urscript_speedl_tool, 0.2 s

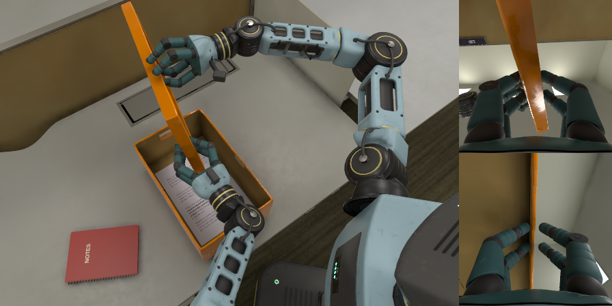R -158 506 475, -89 0 -45, 0 -100 0, 12, tips 19 -15 129, 19 13 129, -19 12 129, -19 -16 130. L -101 637 355, -58 -1 81, -81 -5 -58, 14, tips 19 11 127, 19 -19 130, -19 -15 130, -19 18 130. Camera 995, 0 88 48, 100 0 0

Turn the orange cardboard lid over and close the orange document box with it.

speedl(in_tool([0.000, 0.000, 0.000, 0.00, 0.00, 0.00]), a=5) # right
rq_move(194) # right
set_thumb([0.000, -0.012, 0.005]) # right
set_index([0.000, 0.000, 0.000]) # right
set_middle([0.000, 0.006, 0.006]) # right
set_ring([0.000, -0.022, 0.005]) # right
speedl(in_tool([0.000, 0.000, 0.000, 0.00, 0.00, 0.00]), a=5) # left
rq_move(255) # left
set_thumb([0.001, 0.013, 0.015]) # left
set_index([0.000, -0.002, 0.006]) # left
set_middle([0.000, -0.004, 0.007]) # left
set_ring([0.000, 0.006, 0.004]) # left
